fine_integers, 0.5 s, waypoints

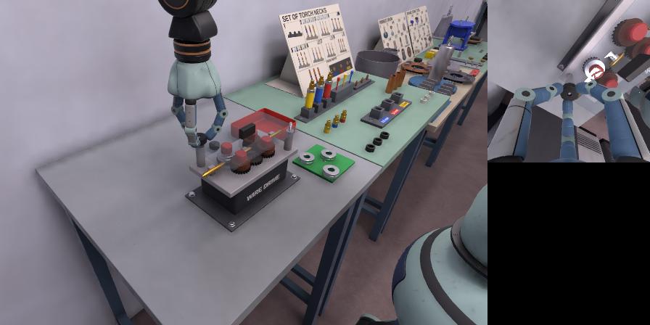R 472 171 162, 0 0 -100, -99 -15 0, 23, tips 0 -19 146, 18 11 146, -18 8 146. Base. Camera 68 484 467, 54 -60 -59, -73 -68 3
47206,17089,16230,-23817,20462,58,2301,0,-1855,14584,1765,1085,14590,-1752,795,14641,0,0,0

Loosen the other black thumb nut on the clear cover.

47177,16985,16325,-18211,25563,56,2816,0,-2206,14599,2026,1261,14607,-2059,952,14655,-4,4,-1
